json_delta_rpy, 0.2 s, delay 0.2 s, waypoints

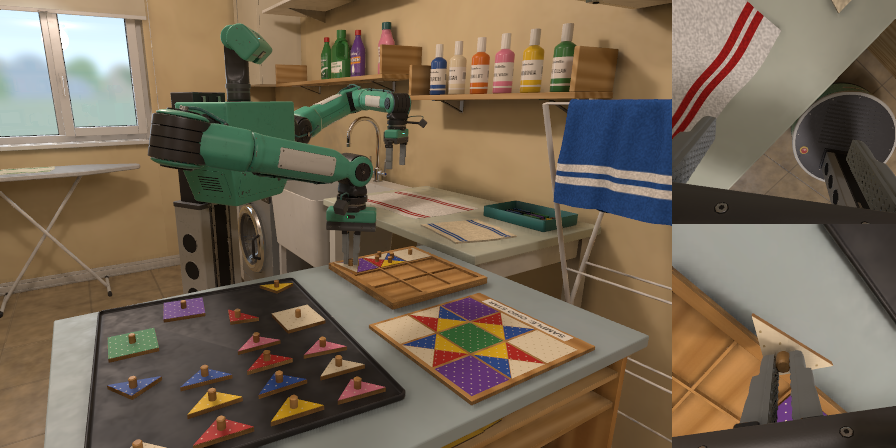R 554 -212 84, -1 -1 -100, -92 -39 2, 11. L 406 412 221, 0 0 -100, 0 -100 0, 110. Base. Camera 1021 -1093 439, -48 84 -26, 87 50 -1

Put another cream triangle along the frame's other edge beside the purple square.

{"right": {"position": {"x": 18.5, "y": 55.1, "z": -14.7}, "rotation": {"roll": 0.5, "pitch": -0.4, "yaw": -8.6}, "grip": 0.00}, "left": {"position": {"x": -0.5, "y": -0.6, "z": 0.6}, "rotation": {"roll": 0.0, "pitch": -0.1, "yaw": 0.0}}, "base": {"forward": 0.1, "left": 0.4, "turn_left": 0.0}}
